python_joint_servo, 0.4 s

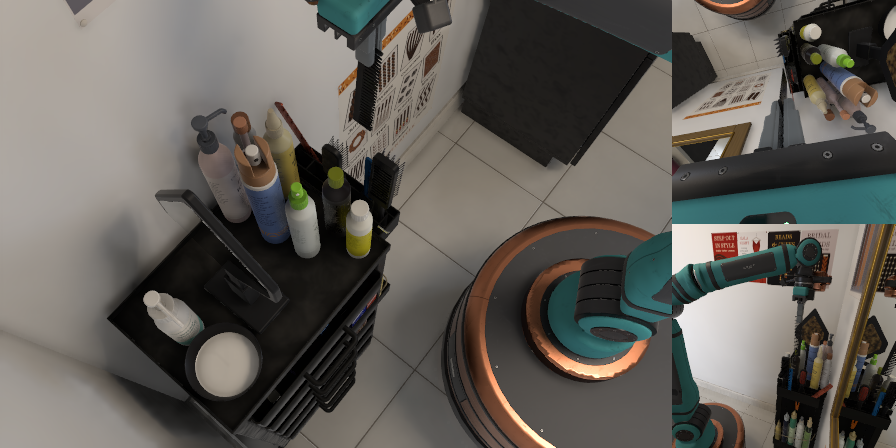R joints -24 -6 80 0 106 23, 518 199 1204, 0 0 -100, -1 100 0, 3. Camera 264 546 1765, 25 -27 -93, -77 -64 -2
arm.servo_j([-0.412, -0.105, 1.398, -0.003, 1.851, 0.403])
arm.gripper.move(0.003)

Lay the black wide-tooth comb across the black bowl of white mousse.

arm.servo_j([-0.467, -0.194, 1.506, 0.172, 1.790, 0.609])
arm.gripper.move(0.001)
